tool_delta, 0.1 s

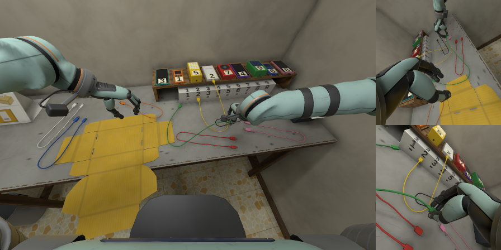R 180 412 325, 0 100 0, 10 0 99, 8, tips 13 28 105, 20 48 105, 5 48 105. L -184 291 258, 0 100 0, -87 0 -49, 30, tips 13 -18 104, 20 -60 105, 6 -60 105. Base. Head 0 48. Camera 537, 0 81 59, 100 0 0

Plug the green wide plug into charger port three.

R464496498500500502492t501518494i498491497m500492496 L500500500500500500499t501500500m500500500 B500500500
